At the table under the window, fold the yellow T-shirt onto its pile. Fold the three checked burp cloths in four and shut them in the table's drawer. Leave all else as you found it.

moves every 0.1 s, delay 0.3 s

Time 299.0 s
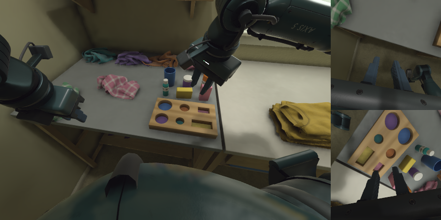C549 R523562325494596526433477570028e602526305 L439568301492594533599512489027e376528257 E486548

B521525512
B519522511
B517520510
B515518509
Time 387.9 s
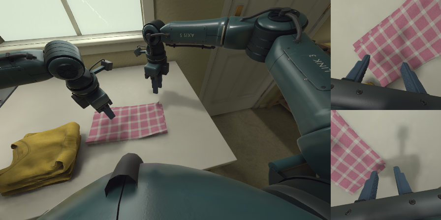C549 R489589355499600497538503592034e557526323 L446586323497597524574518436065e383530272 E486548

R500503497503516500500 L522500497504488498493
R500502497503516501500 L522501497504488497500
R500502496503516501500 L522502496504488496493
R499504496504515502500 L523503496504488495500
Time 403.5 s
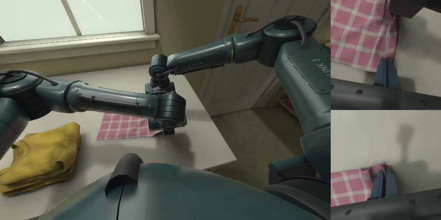C549 R492606348498598518600501508004e564529323 L498602317493590543599500515001e427544296 E486548

hold
R501504500
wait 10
R502500500 L501498500
R504495500 L503495501500501500500
R506489500499500499500 L505492501
R507484500499499499500 L506490501500501500500
R507483501500499499500 L506489500500502500500
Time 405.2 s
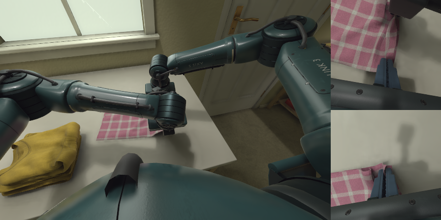C549 R492606348497598518600501508003e564529322 L498602317493590543599500515001e427543296 E486548

R507483501 L505488500
R507483500 L505487500e502490501
R507482501 L505487501500501499500
R507484500 L504487501
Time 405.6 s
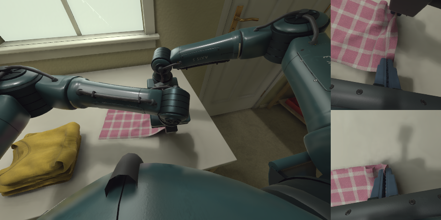C549 R495600348498598517600500509003e567526321 L500598318494590543599500513001e428542297 E486548

R506487500 L503488500500501500500
R504490500 L502491500
R502493500 L502494500
L501497500
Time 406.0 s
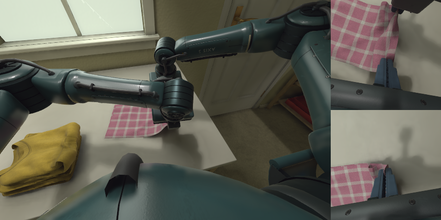C549 R498593348498598517600500509003e570523320 L502592318496590543599499512001e429539297 E486548

hold
hold
hold
R496497501500500499500 L495496500500501499500
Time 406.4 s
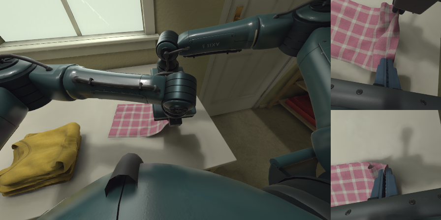C549 R499590348499598517600500509003e572521319 L503589318495590543599500511001e430537297 E486548

R491493501500501498500 L490491500500502498500
R484490500501502497500 L484487500500503497500
R481490501501502496500 L481487500501503496500
R480492501501502495500 L480488500501503495500
R480494501501503496500 L479491500500503495500
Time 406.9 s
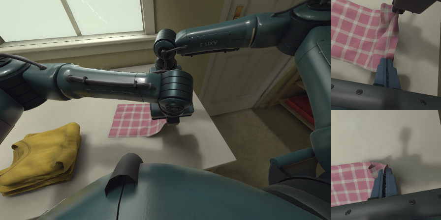C549 R497588348501599517600498508003e567520320 L500587318498590543600498509001e425536296 E486548

R480496500502503496500 L479496500500504495500
R480499500502502495500 L478500500501504494500
R480502500502501494500 L477502500501503493500e465507482
R480504500502501494500 L477504500500502493500e464506480
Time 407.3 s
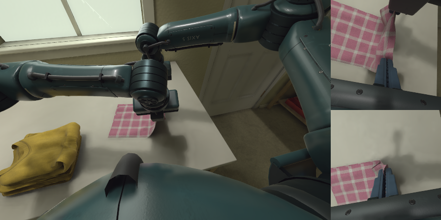C549 R489585348506598518600492505003e558518321 L492583318505590544600492505001e415536293 E486548

R480505500502501494500 L478506500500503493500
R480506500502501494500 L478507500500503492500
R481506500502501494500 L477508500501503492500
R482507500502501494500 L478509499501503493500
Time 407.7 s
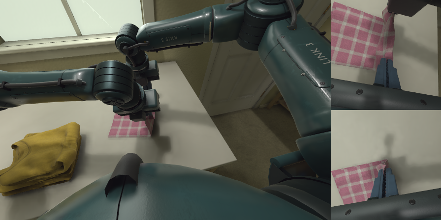C549 R481585348515597521599485502003e545518321 L483583318516588544598482501001e400538286 E486548

R482508500502501495500 L479510499500502494500
R483509500502500495500 L480511499500502494500
R484511500502500495500 L481513499500501495500
R485513500502500495500 L481514499501501495500
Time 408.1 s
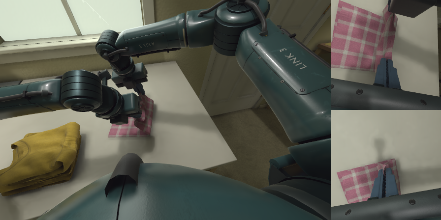C549 R473588348523595523597476500003e532521319 L474586318527585544596471496001e386543275 E486548

R485514500502500495500 L481515499501501495500
R485514500502500495500 L481516499500501495500
R485515500502500496500 L482517499500501495500
R486515500502501496500 L483516499500501495500
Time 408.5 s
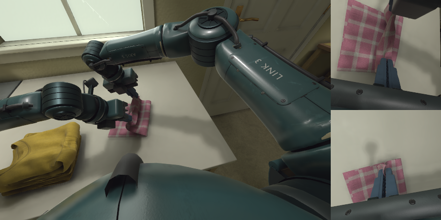C549 R466593348530592525595469499003e520525316 L465591317535583544593464494001e377548263 E486548

R487515500501500496500 L484514499500501495500
R488513500501500497500 L486512499500501495500
R491510500502500498500e486517491 L490510499500501496500
R495508500e494519495 L493507500e497499493
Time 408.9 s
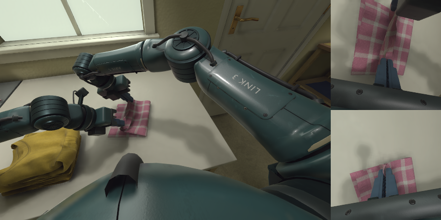C549 R459599348536589527593463498003e509532311 L458598317542580543590457492001e371551253 E486548

Re498513498 L497504500500501499500
hold
R500501500
hold
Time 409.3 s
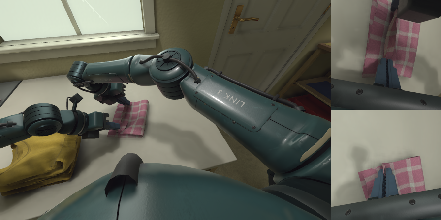C549 R455603348539588528592460497003e503540306 L453602317547577543587452491001e369552247 E486548

R501501500499500500540 L501500500500499501540
R504499500499500504540 L505498500499499505540
R507497501499499509539 L509496500499498510540
R508497501499499511500 L510496501499497512533
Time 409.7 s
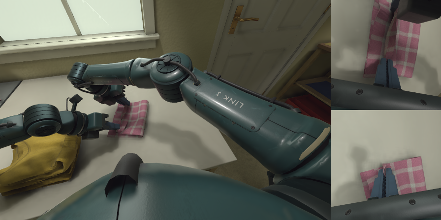C549 R455603348539588528592460497003e503541306 L453602317547577543587452491001e369551246 E486548

R506499500499499511500 L507498501500497512500
R504500499499499511500 L505501500500497513500
R504501499499499510500 L504502500499497513500
R504502500499499510500 L503503501499497513500
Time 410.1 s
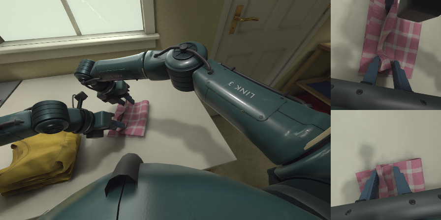C549 R458603348530591528595469498036e512537313 L455601317536582543592462494032e372551253 E486548

R502503500500498509500 L500504501499497512500
R501502500500499506500 L500503500500498507500
hold
L500500500500500500500
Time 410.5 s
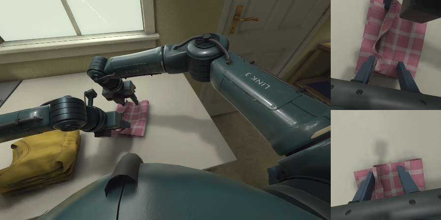C549 R459603348515595527599484500048e523535318 L457602317519588544598480498047e378551264 E486548

L500500500
hold
hold
hold
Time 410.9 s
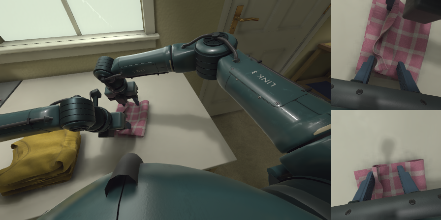C549 R460604348510596527599489501048e527535320 L457603317512589544599486500047e380551267 E486548

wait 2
R499500499500500503500 L499501500499499504500
R499501499500499506500 L498502500499498508500
R498501499500498509500 L498502500499498512500e515493519
R497501499500498511500 L496501500500497514500
R495500499499499510500 L495500501500497514500
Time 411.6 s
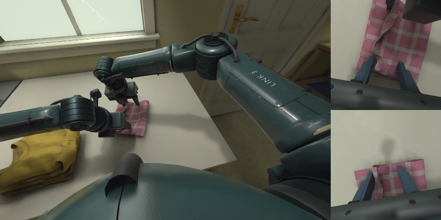C549 R459604348509596527600491501048e528535320 L457603317510589544599488501047e381551268 E486548

R494500499499499508500 L495500500499498511500
R490501499500499505500 L491500500499499506500
R487501499 L485500499500499503500
R482500499500500501500 L480500499
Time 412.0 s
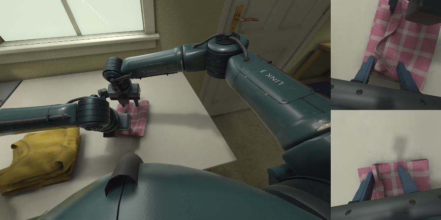C549 R458604348495596527600505503048e534536322 L455603317492590544600507504047e387548275 E486548

R480500499 L478500499
R480500499500500501500 L479500499500500501500
R480500499 L481500499
R479500499500500501500 L481500499500500501500
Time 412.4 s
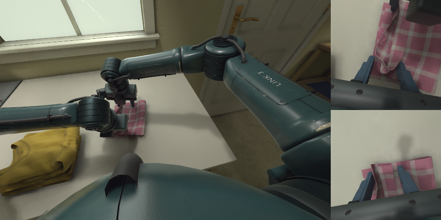C549 R453604347490596527599509504048e532538321 L450603317486589543599513506047e386547274 E486548

R479500499 L482499500
R483499499500500501500 L486499500500500501500e492495490
R488498500 L491499500e496493495
R494496501 L495497499499499500500e498497497
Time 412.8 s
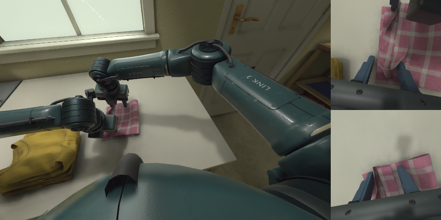C549 R444604347489596527599510504048e523539318 L441603317485589543599514506047e380547267 E486548

R498494501 L499494499e499498499
R501490501499500500500 L500490499499499500500e500494501
R503486502 L501486500499499500500
R504483503499500500500 L502482500
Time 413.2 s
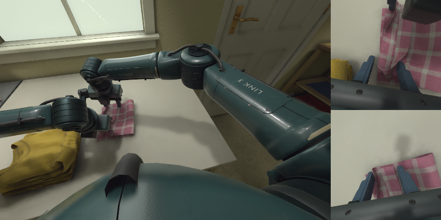C549 R439603347488596527599511504048e518540316 L437603317484589543599515506047e377545264 E486548

R505481503499500500500 L502479500499499499500
R507481503499500499500 L502480499499498499500
R508482503 L502481500
R507485503499500500500 L502485500499499500500
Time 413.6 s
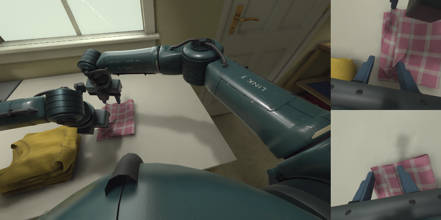C549 R440598347488596525599511504048e519537316 L437597316484590541599515507047e377542265 E486548

R505489502499500500500 L502489500
R503495501 L501495500
hold
hold
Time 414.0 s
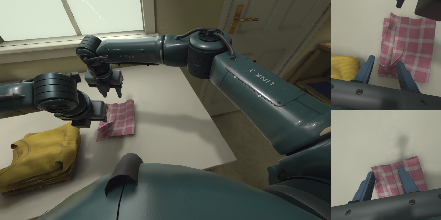C549 R443590349489596524599511504048e522533318 L438589316484590540599514509047e378538266 E486548

hold
R503501499498498499493 L507501501500499498493
R506503498496496497500 L514503503500498497500
R509507498495495496493 L520507504500497496493
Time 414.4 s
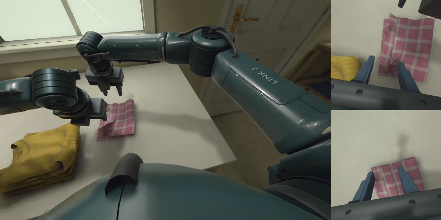C549 R443589349489597524599510504048e523532318 L438588316484590539599514509047e378538266 E486548

R511510497493494496500 L523510505501496495493
R511512498492493495493 L522512505501496494493
R509514498493493495500 L519514504501496495493
R506516497495495496493 L514516502501497496493e506506507
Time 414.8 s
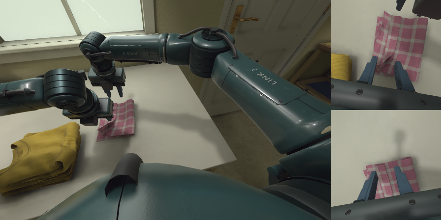C549 R446591348492598518599507509036e523533318 L445590317486591539599509512033e381539269 E486548

R505517497496497497500 L510517500501498497493e504507504
R504517498498498498496 L506517500500499498496
R502517499 L504518500
R501515500 L502515500
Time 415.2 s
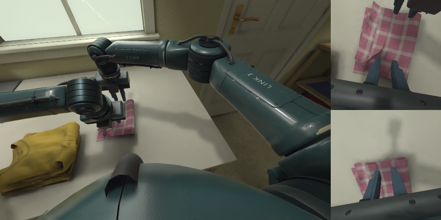C549 R450597347497600508598502517022e523537318 L452596319490591540598503518019e385543274 E486548

R501511500 L501511499
R500506500
L500502500
hold
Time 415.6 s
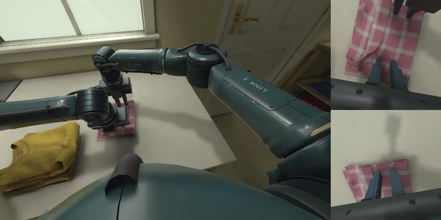C549 R450603347498600507598501519018e522540318 L453603319491592539598501518018e386547275 E486548

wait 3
R500501500
R500502500 L500501501
R500503500 L500502501
R500503500 L500503501
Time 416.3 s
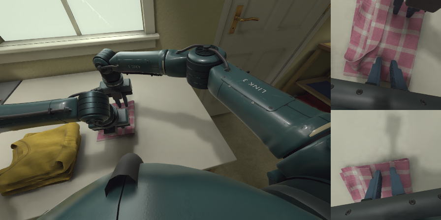C549 R450604347498600507598501519018e522541318 L454603318491592539598501518018e387548275 E486548

R500503500
L500502501
R500503500
hold
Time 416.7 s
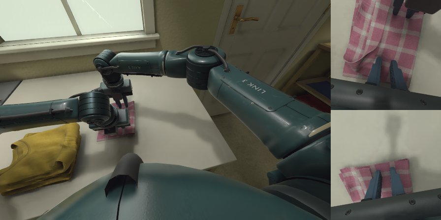C549 R450605347498600507598501519018e522542318 L453604319491592539598501518018e387548275 E486548

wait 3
R500502500
L499501501
L499502501
L500503501
hold
hold
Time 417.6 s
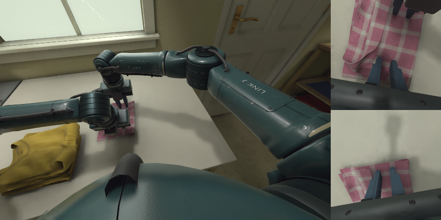C549 R450605347498600507598501519018e522542318 L453605319492591539598501518018e387548275 E486548

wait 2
R499502500500500500540 L498502500500500500540
R493502499500500500540 L493502499500500500540
R488502498500500500540 L488502498500500500540
R487502497500500500540 L488502498500500500540
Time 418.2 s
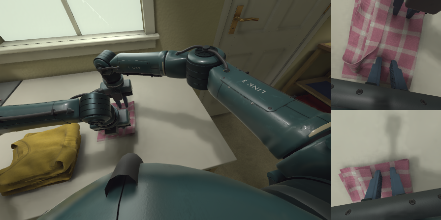C549 R450605347498600507598501519018e522542318 L453605319491591540598501518018e387549275 E486548

R489502498500500500540 L489502498500500500540
R490502498499500500540 L490502498499500500540
R491502498499500500540 L491502498499500500540
R491502498500500500540 L492502498500500500539
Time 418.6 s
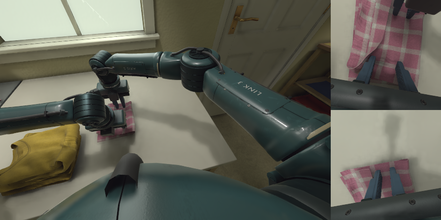C549 R447605346498600507598501518018e518542316 L450605319491591540598501518047e384548272 E486548

R492502499500500500540 L491502498
R492502499500500500540 L490503498
R492502499500500500540 L491503498
R494502499500500500534
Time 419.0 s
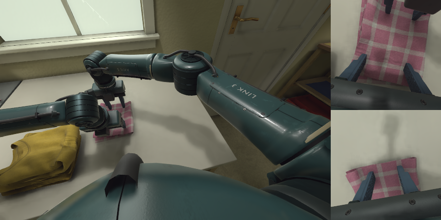C549 R443605345498600507598501518052e513543313 L446605318492591540598501518083e381548269 E486548

L497502499
hold
hold
hold
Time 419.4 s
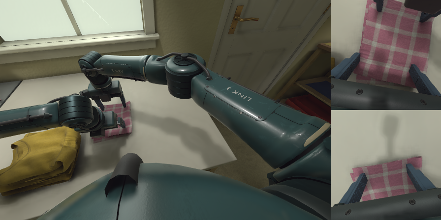C549 R440605345498600507598501518088e510543311 L443605318492591540598501518104e379548266 E486548

R502496500500500500493 L499494499499501500493
R503488499 L499484499499502501500
R504480498500500500493 L500474499499503501493
R505476496500500499493 L500469497499505501500
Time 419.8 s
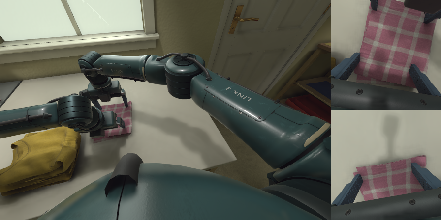C549 R440605345498600507598501519104e510543311 L443605318492591540598501518103e379547266 E486548

R506481496 L499470497499507503493
R506488496499500500493 L498473497500508504500
R507494496 L498476496500511506493
R507496495499500500493 L497478495500513508500e499482498
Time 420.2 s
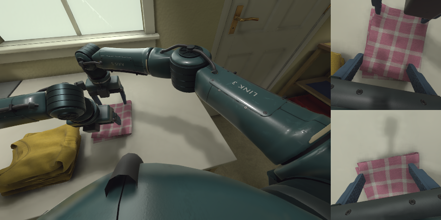C549 R441598344498600507598500518089e513539313 L443595317492592539599502513092e378543265 E486548

R508497495499500499500 L497479495500514508493
R509497495498500499493 L497480494501514508500
R509497495 L496480493501514508493
R509498495499500500493 L495481492500515508500
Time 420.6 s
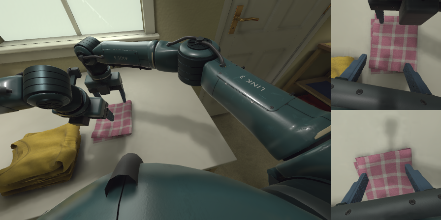C549 R445594342499600506598500519075e518536316 L442583315490591541599513495073e377534264 E486548

R510498495499500500500 L495483492500515508493
R510499495498500500493 L495484491500514509500
R511499495 L494485490501514509493
R512499495499500499493 L494487489501514508500
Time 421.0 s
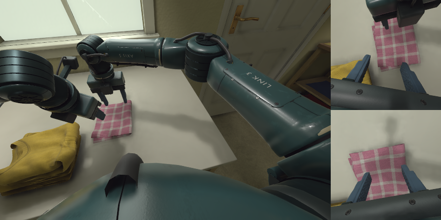C549 R448593340499600504598500518061e521535317 L440576312489589544595523477064e376531262 E486548

R512499494499500499500 L493489489500514508493
R512499494498500500493 L493491488500514508500
R511499495 L494494489500513507493
R510500496499500500500 L494496490500511506500
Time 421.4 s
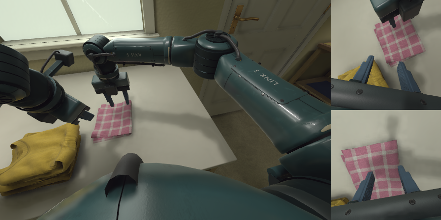C549 R453593338499600502598500519047e527535319 L438570308488587547584534458050e373528257 E486548

R508500497 L495498492500508505493
R506500498 L497499495500506504500
R503500499 L499500498500503502497
hold
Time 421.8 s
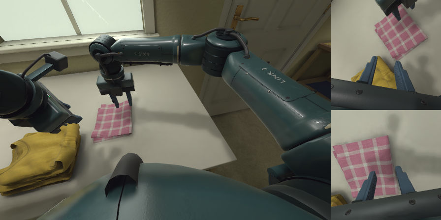C549 R457592335499600501598501519040e532534321 L435567303488586550571543444036e371527252 E486548

hold
L500500500
hold
R500503498499500500497
R499507495499501501500
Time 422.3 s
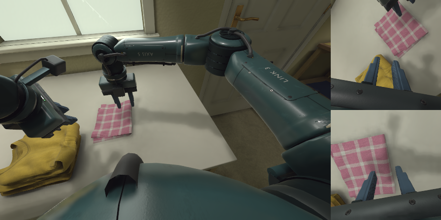C549 R459592335500600500598500519040e534534321 L434566302487585550566545440026e370527250 E486548

R498513493499501503500
R498518492499501505500
R499520493499500505500
R500519496499500503500
R500516498499500502500
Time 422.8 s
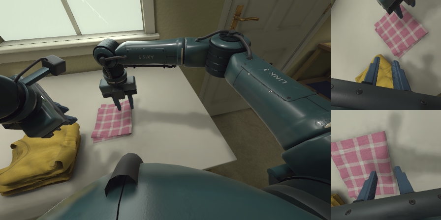C549 R458595333498600499598502518037e534536322 L434566302487585550566545440026e370527250 E486548

R500512499
R500508500
hold
hold
